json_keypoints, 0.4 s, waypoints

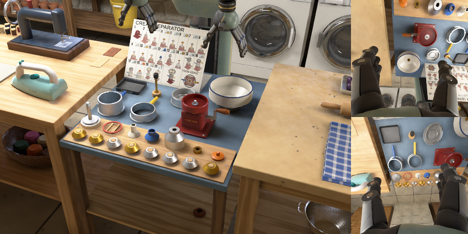R 465 -145 392, 0 0 -100, 0 100 0, 126, tips 0 -75 145, 23 74 147, 0 74 147, -23 74 147. L 510 238 375, 0 0 -100, 0 -100 0, 126, tips 0 76 145, 23 -74 147, 0 -74 147, -23 -74 147. Base. Camera 1821 576 1010, -76 -31 -58, -37 93 -1
{"right": {"points": [465.7, -144.4, 512.1, 465.2, -217.6, 392.2, 465.4, -71.5, 392.1], "thumb": [0.0, -75.3, 145.1], "index": [23.0, 73.6, 146.7], "middle": [0.0, 73.6, 146.7], "ring": [-23.0, 73.6, 146.7]}, "left": {"points": [510.2, 238.0, 494.6, 509.7, 164.8, 374.7, 509.7, 310.9, 374.5], "thumb": [0.0, 75.7, 144.9], "index": [23.0, -74.0, 146.6], "middle": [0.0, -74.0, 146.6], "ring": [-23.0, -74.0, 146.6]}, "base": [0.0, 0.0, 0.000]}

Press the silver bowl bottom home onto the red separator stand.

{"right": {"points": [463.6, -145.2, 512.1, 463.4, -218.3, 392.2, 463.5, -72.2, 392.1]}, "left": {"points": [508.0, 237.1, 494.6, 507.9, 164.0, 374.6, 507.8, 310.1, 374.6]}, "base": [74.7, -0.9, 0.003]}
